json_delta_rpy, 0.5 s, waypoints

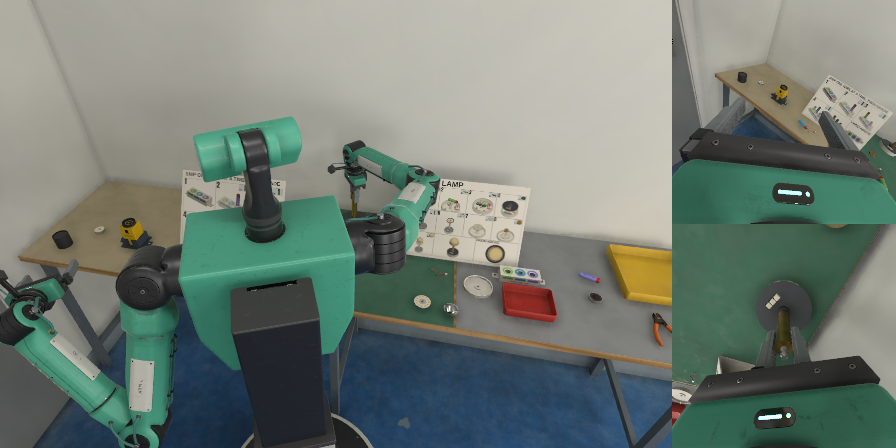R 737 -348 964, 0 -1 -100, 99 14 0, 21. L 293 561 1175, 98 5 -21, 9 -98 19, 110. Base. Camera -616 -19 1945, 77 -14 -62, -19 -98 -2

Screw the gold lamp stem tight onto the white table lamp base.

{"right": {"position": {"x": 0.5, "y": 0.1, "z": -1.9}, "rotation": {"roll": 0.4, "pitch": -0.4, "yaw": -62.2}, "grip": 0.00}, "left": {"position": {"x": 0.7, "y": 0.1, "z": -0.2}}, "base": {"forward": 0.0, "left": 0.5, "turn_left": 0.0}}
